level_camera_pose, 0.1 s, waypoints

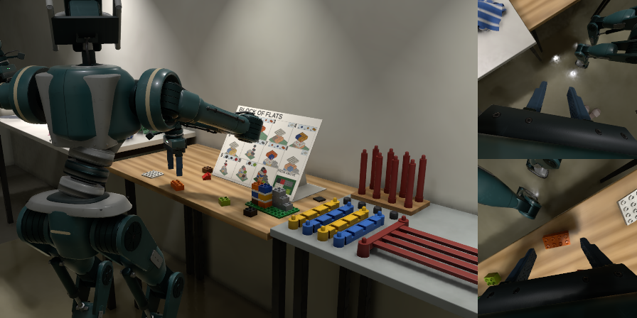R -237 512 1644, 0 100 -1, -44 0 90, 86. L -845 263 1778, 34 94 -1, -4 1 -100, 40. Base. Camera 584, 0 28 96, 100 1 0
R441628661500600499456500590086 L289566694534594499496501400040 B500500500

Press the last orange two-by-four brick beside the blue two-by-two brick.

R441628661500600500456500590086
